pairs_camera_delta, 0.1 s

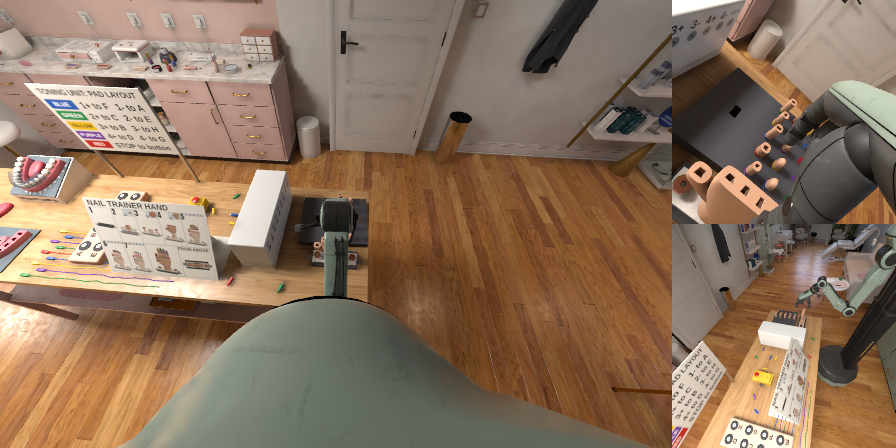R -7 14 808, 5 57 82, -1 -82 57, 59, tips 20 2 149, 20 108 151, 8 53 90, -13 48 80. Base. Head -6 55. Camera 1722, 0 -57 -82

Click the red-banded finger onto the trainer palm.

position x=+1 y=-9 z=+10 rotation rx=+1.0 ry=-0.7 rz=-6.2 grip=-9 thumb thumb_x=+0 thumb_y=+10 thumb_z=+0 index index_x=+0 index_y=-2 index_z=-1 middle middle_x=+0 middle_y=+0 middle_z=+0 ring ring_x=+0 ring_y=+0 ring_z=+0 | base forward=+0 left=+0 turn_left=+0.0 | head pan=-0.1 tilt=+0.0
